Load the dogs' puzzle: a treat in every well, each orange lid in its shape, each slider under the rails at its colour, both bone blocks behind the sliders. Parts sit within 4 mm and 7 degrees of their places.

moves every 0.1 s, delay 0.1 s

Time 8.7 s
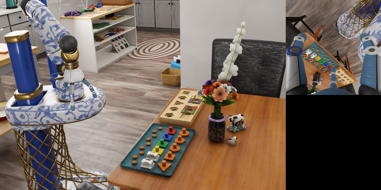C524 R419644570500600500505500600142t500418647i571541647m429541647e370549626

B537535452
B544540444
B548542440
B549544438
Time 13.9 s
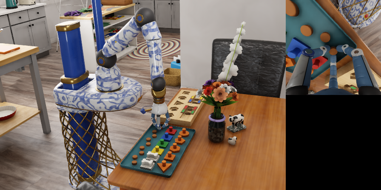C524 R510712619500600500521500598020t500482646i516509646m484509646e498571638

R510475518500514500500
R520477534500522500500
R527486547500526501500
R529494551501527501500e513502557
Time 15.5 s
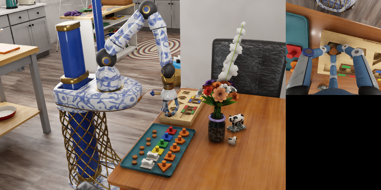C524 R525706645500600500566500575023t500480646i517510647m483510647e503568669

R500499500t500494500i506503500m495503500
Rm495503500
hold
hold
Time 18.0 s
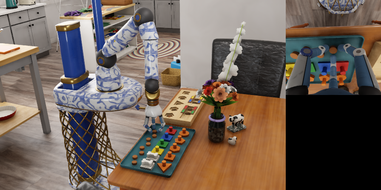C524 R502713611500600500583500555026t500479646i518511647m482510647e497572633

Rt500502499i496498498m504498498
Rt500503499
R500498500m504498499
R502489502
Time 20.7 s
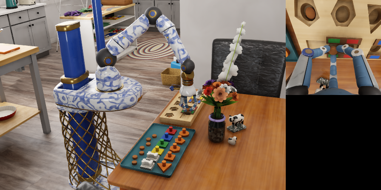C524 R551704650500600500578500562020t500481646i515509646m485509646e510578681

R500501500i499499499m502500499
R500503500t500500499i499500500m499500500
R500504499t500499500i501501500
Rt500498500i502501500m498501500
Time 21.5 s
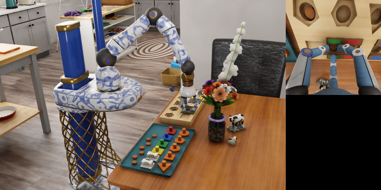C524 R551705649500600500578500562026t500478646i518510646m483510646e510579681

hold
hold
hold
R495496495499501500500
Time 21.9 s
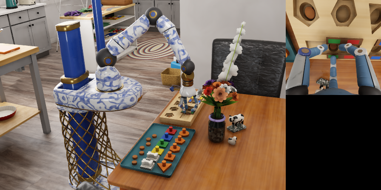C524 R551705649500600500578500562035t500474646i522513646m478513646e510579681

R488492488499502500500
R475492477500506500500t500503499i496498499m504498499
R465495467501511500500t500501500i500500501m501500500e493488480
R458497460500514500500t500502499i497498499m503498499
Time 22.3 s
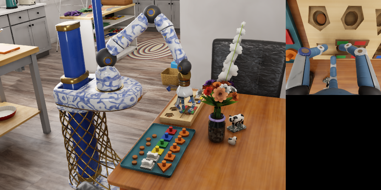C524 R542702640500600500583499555031t500476646i520512646m479512646e507574676

R456498458500515501500t500498501i501501501m499501501
R455499457500517501500t500499501
R455500457500518501500
R455501457499517500500e494497468
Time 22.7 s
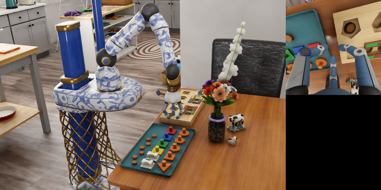C524 R524702623500600500594500534033t500475647i521512647m479512646e504570662

R455502457500517500500
R457504459500515501500
R460506461500514501500
R470508471499510501500
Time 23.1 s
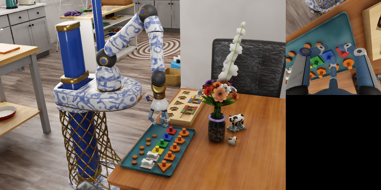C524 R506703605500600501599500512034t500475647i521512647m479512647e502571647

R482509482499507500500
R492507493
hold
hold
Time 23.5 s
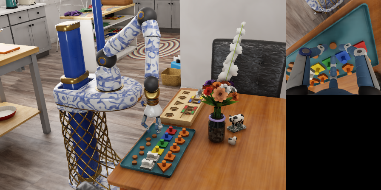C524 R501706600500600500600500506034t500475647i521512647m479512647e501572641

hold
hold
R500508500
R500516500t500503500i497498500m502499500
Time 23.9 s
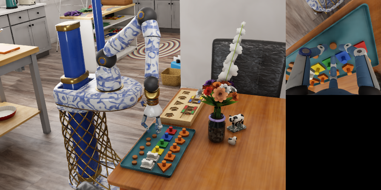C524 R501706600500600500600500506034t500475647i521512647m479512647e501572641

R500518500t500505500i496497500m504497500e506513489
R500515500t500505500i495497500
R500509500t500505500i496497500m504497500
Rt500502499i497498499m503499499
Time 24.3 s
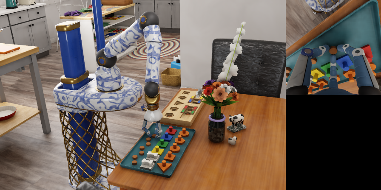C524 R501713600500600500600500506024t500480647i517510647m482510647e503577636

Rt500503499i496498499m504498499
Rt500503499i496498498
R500498500m503498499
R501490502
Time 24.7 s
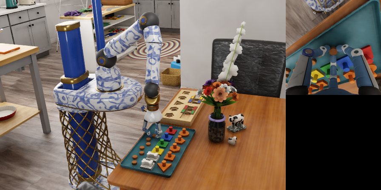C524 R501713600500600500600500506020t500482646i515509646m484509646e503577636

R504481507500498500500
R512476523500495500500
R520476539500492500500
R526482550500490501500e499484548
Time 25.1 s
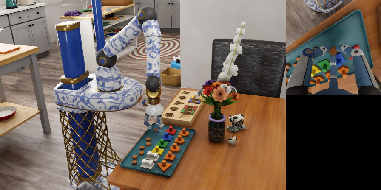C524 R506704609501600500599500513020t500482646i515509646m484509646e501569647

R528489554501489501500e502490548
R530495557501488500500e502495545
R530498557500488500500
R529500557500488500500
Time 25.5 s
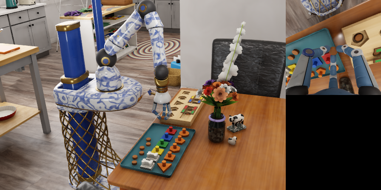C524 R518701633500600499596500529020t500482646i515509646m484509646e501567667

R529501556501488500500
R529502556501489500500e500506539
R527504553501490500500e500508538
R521506540500493500500
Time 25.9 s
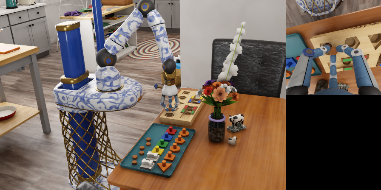C524 R528702653500600499591501542020t500482646i515509646m484509646e500568680

R514507525501495499500
R506505512
hold
R500500500500500500500
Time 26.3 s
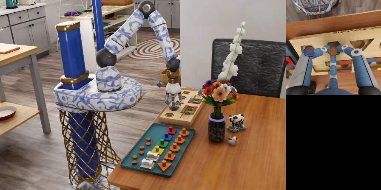C524 R533705663500600500588500548020t500482646i515509646m484509646e501571688

hold
Ri498498499m504499498
Ri499499499m503499499
R500502500t500501500i499500500m501500500
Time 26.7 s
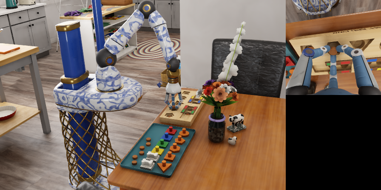C524 R533705663500600500588500548020t500482646i515508646m484509646e501571688

R501505500t500499500i500501500m499500500
Rt500498500i501501500m498500500
Rt500497500i502501500m498501500
Rt500497500i502501500m497501500
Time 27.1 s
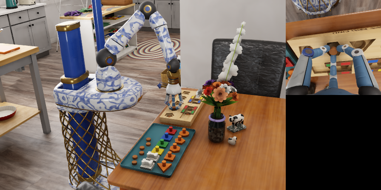C524 R533706663500600500588500548023t500480646i516510646m483509646e502572687

Rt500494500i505503500m495503500
R500499500i505503500
hold
hold
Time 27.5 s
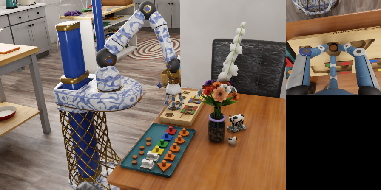C524 R533706663500600500588500548034t500474647i521512646m478512646e502572687

Rm499501500
R499499498
R495496492
R490492482m501500500
R480492466500499500500t500504499i495497499m505497499
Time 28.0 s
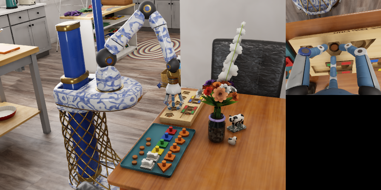C524 R532705661500600500588500548035t500474646i522513646m477513646e501570685

R472495452500498500500t500501500i499500500m501500500e498490461
R467497443500498500500e498492454
R466499441500498500500i502501501e496494451
R465499440500498500500e494496449
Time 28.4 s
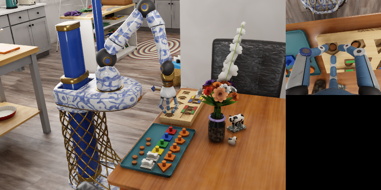C524 R520703640500600500587500550032t500476646i520512646m479512646e500566666

R465500441499498500500e492499451
R466500441499497500500e490501454
R466501441e489504456
R466502442500498500500e489507457
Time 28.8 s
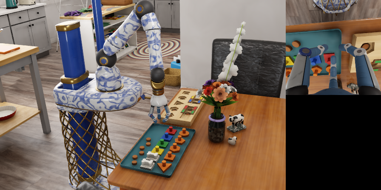C524 R506703615500600500585499553033t500475646i522512647m479513646e496566645

R468504445499498500500
R475507457
R484508472499499501500
R492506487
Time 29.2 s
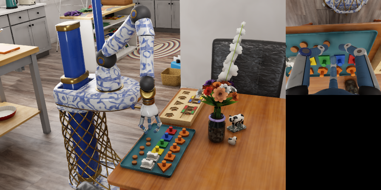C524 R496705596500600500584499555033t500475646i522512647m479513646e494569633

R497502496
hold
hold
hold
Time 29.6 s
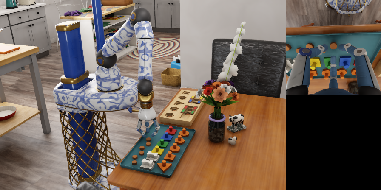C524 R494706593500600500583500555033t500475646i522512647m479513646e493571630

hold
R500508500
R500516500t500502500i497498499m502499500
R499518500t500505500i495497499m503498500
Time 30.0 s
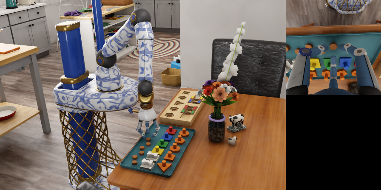C524 R494708593500600500583501555033t500475646i521512647m479513646e494571629

R499515501i495497500m504498500
R500509501t500505500i496498500m504498500
Rm504498500
Rt500502499i497498499m503498499
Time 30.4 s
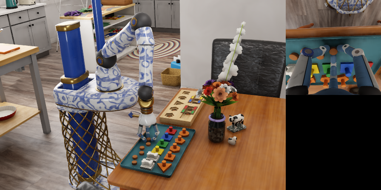C524 R493714593499600500583500555022t500481646i516510647m483510646e494575624

Rt500503499i496498499m503498499
R500498500
R502489502
R507478508
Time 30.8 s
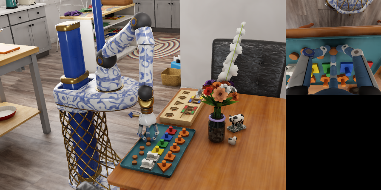C524 R494713593500600500583500555020t500482646i515509647m484509646e494575624

R520473522500499500500e508482539
R534474536e513483550
R544482546500498500500e515489553
R547490549e515495550
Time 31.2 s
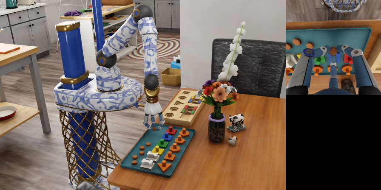C524 R504702604500600499583500556020t500482646i515509647m484509646e496568639

R548496551501498500500e515501548
R549498552501498500500
R549500552501498500500
R548500551500498500500
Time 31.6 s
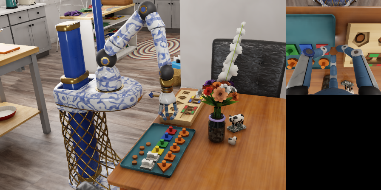C524 R523701625500600500581500559020t500482646i515509647m484509646e502568660

R548500550500498500500e510512542
R548501551501498499500e510514541
R548502550501498499500
R545504547
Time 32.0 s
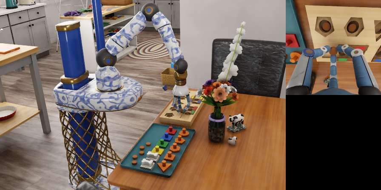C524 R546701649500600500579501561020t500482646i515509647m484509646e506574682

R535506537500499500500
R523508525
R512505512501499499500
hold
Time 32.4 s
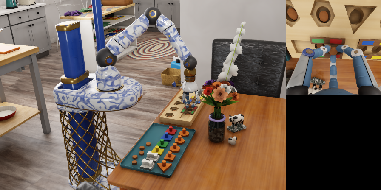C524 R556704661499600499578501562020t500482646i515509647m484509646e509580689

hold
hold
R500502499t500501500i498498499m502499499
R500504499i499499500m501500500
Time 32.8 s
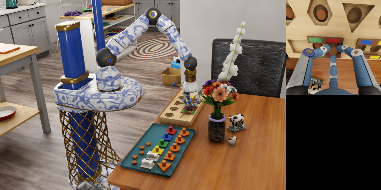C524 R556704661500600500578500562020t500482646i515509647m484509646e509580689

Rt500499500i501500500m499500500
Rt500499500i501501500m499501500
Rt500498500i502501500m498501500
R500499500t500497500i502502500m497502500
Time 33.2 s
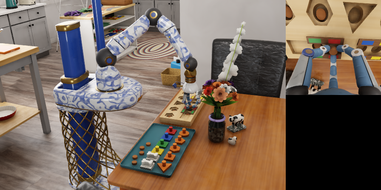C524 R556705661500600500578500562023t500481647i516510647m483510646e510581688

Rt500494500i506504500m495503500
Ri505503500
Rt500496500
Ri502501500
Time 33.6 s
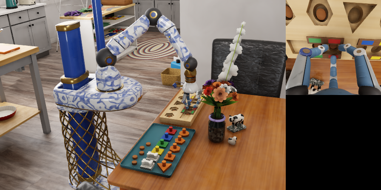C524 R556705661500600500578500562033t500476647i521513647m479513646e510581688

R499499500t500497500i502501500m498501500
R498497498498503501500t500492500i507503500m493504500
R497495496496508502500t500487500i511506500m489506500
R495494491491518503500t500484500i515508500m485508500e496510527
R492494486486527504500t500486500i513508500m487507500
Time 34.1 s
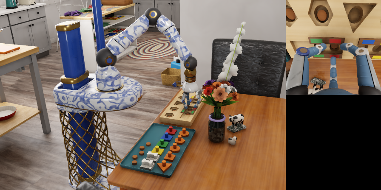C524 R556703660498600496583504556052t500465647i529517647m471517646e508582693

R490494483482531504500
R491495483481530502500
R493502488486522501500
R496509494492512500500
